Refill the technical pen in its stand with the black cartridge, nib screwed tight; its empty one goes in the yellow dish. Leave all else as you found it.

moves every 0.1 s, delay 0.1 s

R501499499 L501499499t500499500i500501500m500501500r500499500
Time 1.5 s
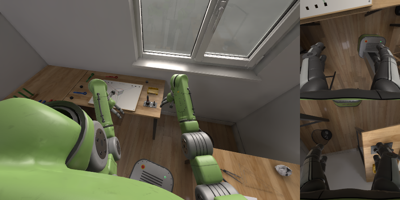C554 R539659349500600500407500536126t518426647i518574647m482574647r482426647e546611273 L434659340500600500593500464126t518574647i518426647m482426647r482574647e456618269

R501499499500501500500t500506500i500494500m500494500r500506500 L502499499500502500500t500494500i500506500m500506500r500494500
R501499498500502500500t500512500i500489500m500489500r500511500 L504499499500505500500t500488500i500512500m500512500r500488500
R501498498500504500500t500511500i500489500m500489500r500511500 L509498500500511500500t500489500i500511500m500511500r500489500
R501497498500506500500t500509499i500490499m500490499r500510499 L514497501500518500500t500491500i500511500m500511500r500489500
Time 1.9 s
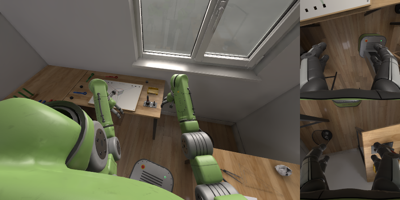C554 R539659349500600500408500538113t518435647i518565647m482565647r482435647e546611273 L435659340500600500591500459113t518564647i518435647m482435647r482564647e456618269

R502496497501509500500t500506500i500489500m500489500r500511500 L520496501500526500500t500494500i500511500m500511500r500489500
R502495497501512500500t500505500i500489500m500489500r500511500 L525496501500534500500t500495500i500511500m500511500r500489500
R503495496500514500500t500505500i500488500m500488500r500512500 L529495501501542499500t500495500i500511500m500511500r500489500
R503495495500516501500t500507500i500489500m500489500r500511500 L533494501501549498500t500493500i500511500m500511500r500489500
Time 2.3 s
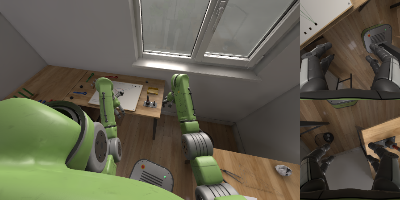C554 R540657348500600500414500551092t518444647i518552647m482552647r482448647e546611273 L443657341500600500568500426091t518556647i518449647m482449647r482551647e457619269

R503495495500518500500t500508500i500489500m500489500r500511500 L534494500501553497500t500492500i500511500m500511500r500489500
R503495495500519500500t500508500i500488500m500488500r500512500 L533494499502554495500t500492500i500511500m500511500r500489500
R503495496500519500500t500509500i500488500m500488500r500512500 L531495497504555493500t500491500i500512500m500512500r500488500e502499497
R503496495500519500500t500509500i500488500m500488500r500512500 L530495496506556491500t500491500i500512500m500512500r500488500e501500495
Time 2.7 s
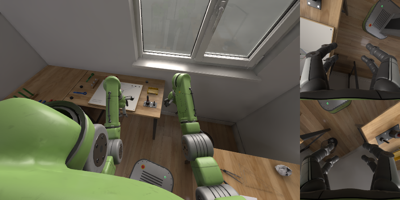C554 R541655347500600500430500571068t518454647i518538647m482538647r482462647e547612272 L457655341505600501498501400068t518546647i518462647m482462647r482538647e458619268

R502497494500519500500t500509500i500488500m500488500r500512500 L528496494508555490500t500492500i500512500m500512500r500488500e501502493
R502497494500519500500t500511500i500493500m500493500r500507500 L526497493511555489500t500489500i500512500m500512500r500488500
R502497494500519500500t500512500i500494500m500494500r500506500 L524498493514555488500t500488500i500506500m500506500r500494500
R502498495500519500500t500512500i500496500m500496500r500504500e500500499 L522500493516554488500t500487500i500505500m500505500r500495500e500511493
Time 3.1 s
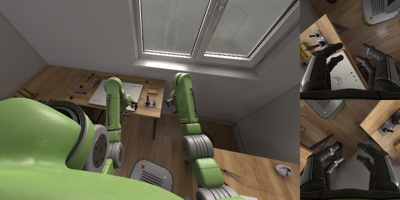C554 R542654345500600500452500587043t518467647i518526647m482526647r482474647e547613271 L469653339521598504429518432041t518534647i518476647m482476647r482524647e459620266

R501499495500519500500t500505499i500491498m500491498r500509498 L522501494519553488500t500494499i500502499m500502499r500498499
R501498495500519500500t500517494i500473489m500473489r500527489 L521502494521553488500t500489497i500519494m500519494r500481494e500508490
R501498494500519500500t500502500i500499500m500499500r500501500e500500499 L521503493525552489500t500497500i500501500m500501500r500499500e501509490
R501499494500519500500t500511497i500490496m500490496r500510496 L522505493527550489500t500493499i500508498m500508498r500492498
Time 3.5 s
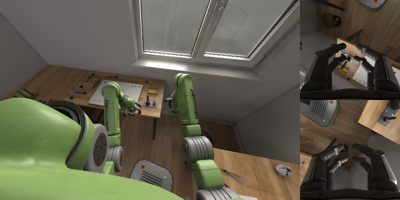C554 R542653343500600500477500597010t518482644i518508642m482508642r482492642e547614270 L478654337542591506409541505018t518520645i518487644m482487644r482513644e459625262

R501500494500519500500t500495503i500514505m500514505r500486505e501499496 L523505494530548490500t500500501i500492502m500492502r500508502e500512496
R501498495500519500500 L523504495532546491500
R501499494500518500500 L522504495532542492500
R500500494500515500500 L521504496530536493500
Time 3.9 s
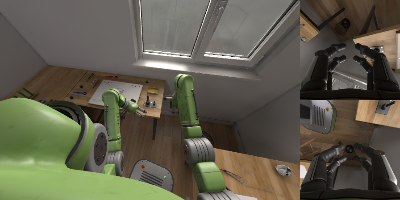C554 R542653342500600500504500600024t518479646i518519646m482519646r482481646e548613268 L488656336559580509443534575022t518519646i518481646m482481646r482518646e459630258

R500499496500512500500e500499497 L518502497525529495500
R500499497500510500500 L515502497521523496500
R500500497500507500500 L511501498515516497500
R500499498500505500500 L507500498510510498500
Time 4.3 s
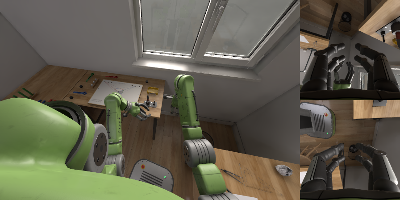C554 R542653340500600500521500598027t518478647i518521647m482522647r482478647e548613267 L495656335568572510479507597024t518520646i518480646m482480646r482520646e459636256

L503499499505505499500
Le500506501
L500500499501500500500
hold
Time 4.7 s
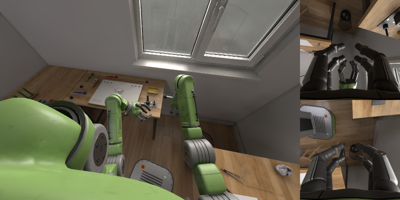C554 R542653340500600500524500597027t518478647i518521647m482522647r482478647e548614267 L497656335570571510485500599024t518520646i518480646m482480646r482520646e459637256

hold
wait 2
R500500498
R501499497 L501499498
hold
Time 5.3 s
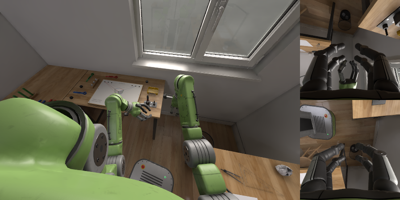C554 R542653340500600500524500597027t518478647i518521647m482522647r482478647e548614267 L497656335570571511485500599024t518520646i518480646m482480646r482520646e459638255

hold
L500499498
B503503502
B511511509
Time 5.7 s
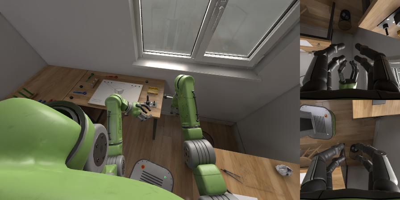C554 R542653340500600500524500597027t518478647i518521647m482522647r482478647e548614267 L497656334570571511485500599024t518520646i518480646m482480646r482520646e459638255

B522522517
B532533525
B539541531
B543544534
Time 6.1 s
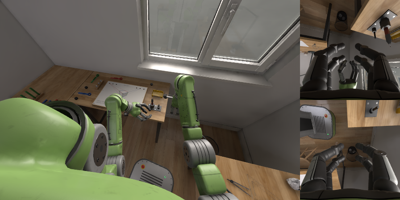C554 R542652341500600501524499597027t518478647i518521647m482522647r482478647e548614266 L496656336570571511485499599024t518520646i518480646m482480646r482520646e459638256

B542544533
B538540530
B530532525
B521521517
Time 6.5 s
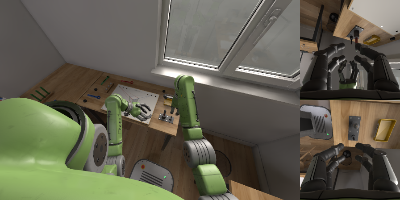C554 R543653338501600499524501597027t518478647i518521647m482522647r482478647e550613261 L497657333570571510485500599024t518520646i518480646m482480646r482520646e461638251

B510510508
hold
hold
R501499498
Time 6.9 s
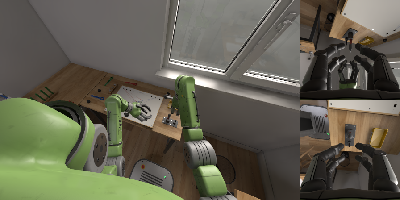C554 R543653339500600500524500597027t518478647i518521647m482522647r482478647e548614265 L497656333570571511485500599024t518520646i518480646m482480646r482520646e460638254

hold
R498501503500500500500
hold
hold
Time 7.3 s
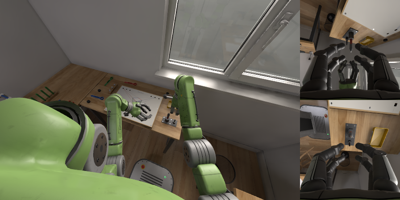C554 R542653340500600500524500597027t518478647i518521647m482522647r482478647e548614267 L497656335570571511485500599024t518520646i518480646m482480646r482520646e459638255

hold
hold
R500505499 L507507499
R498512501 L514517502
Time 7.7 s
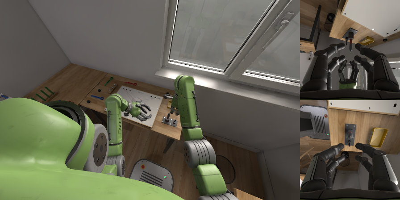C554 R542653340500600500524500597027t518478647i518521647m482522647r482478647e548614267 L497656334570571511485500599024t518520646i518480646m482480646r482520646e459638255

R497516502 L521527504
R497515502500499500500 L525532505500499500500
R497512501 L528535505
R498507500 L529535504
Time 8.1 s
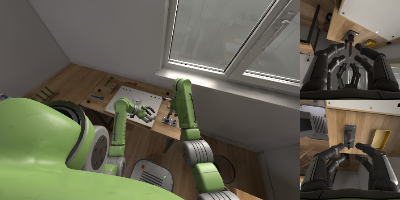C554 R541659341500600500524500597027t518478647i518521647m482522647r482478647e547617267 L506668336570571511485500599024t518520646i518480646m482480646r482520646e459640254

L526532503501499500500
L522528503
L516519502
L509511501
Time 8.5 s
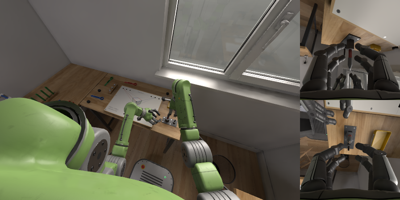C554 R541660341500600500523500597027t518478647i518521647m482522647r482478647e547618267 L516681338570571511484500599024t518520646i518480646m482480646r482520646e458643256

L503505500
hold
hold
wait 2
R501507499500495500500
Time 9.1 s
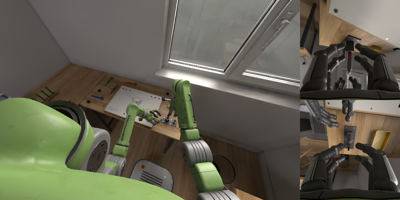C554 R541660341500600500523500597027t518478647i518521647m482522647r482478647e547618267 L517683339570571512484500599024t518520646i518480646m482480646r482520646e458643256

R501515500500491500500t500501500i500499500m500499500r500501500
R500520500500490500500t500505498i500493498m500493498r500507498
R500521500501492500500t500502500i500499500m500498500r500502500
R500522499
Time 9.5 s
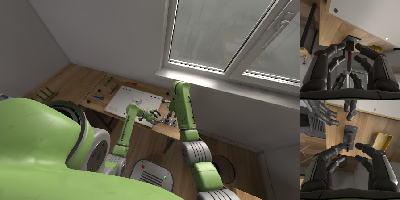C554 R541666341500600500514500599024t518480646i518520646m482520646r482480646e547621267 L517683339570571512484500599024t518520646i518480646m482480646r482520646e458643256

R500520499t500501501i500499501m500499501r500501501 L501499498
R500514499t500505500i500496500m500496500r500504500
R500508499t500505500i500495500m500495500r500505500
R500503499t500505500i500495500m500495500r500505500
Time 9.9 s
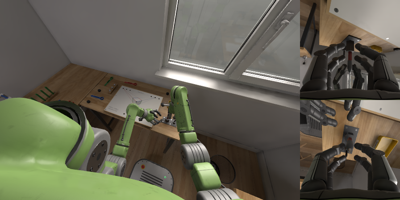C554 R541674341500600500510500599019t518482647i518518647m482517647r482483647e547625266 L518683339570571512484500599024t518520646i518480646m482480646r482520646e458643256

Rt500509496i500487495m500487495r500513495
Rt500520490i500471485m500472485r500528485
Rt500526485i500463477m500467479r500533479
R500500499500499500500t500526485i500462476m500472481r500528481
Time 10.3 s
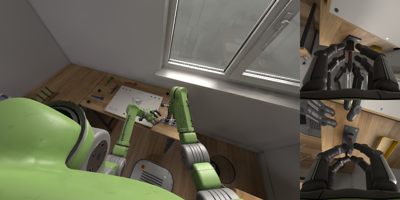C554 R541675341500600500511500599012t518486646i518515646m482506643r482494643e547625265 L518683339570571512484500599024t518520646i518480646m482480646r482520646e458643256

R500499500500494500500t500528483i500459472m500470478r500530478
R500499501500489500500t500528483i500458471m500469477r500531477
R501499501500486500500
R500499501500484501500
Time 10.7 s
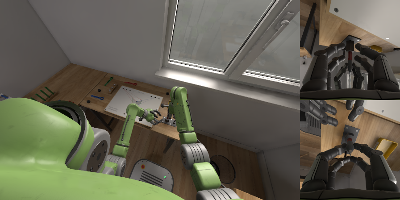C554 R541675342500600500503500600011t519487645i518514646m482505642r482495642e547625266 L518683339570571512484500599024t518520646i518480646m482480646r482520646e458643256

R499499503500476500500
R499499505500465500500
R497499506500452500500
R495499507500443500500e498487507 Le500501501
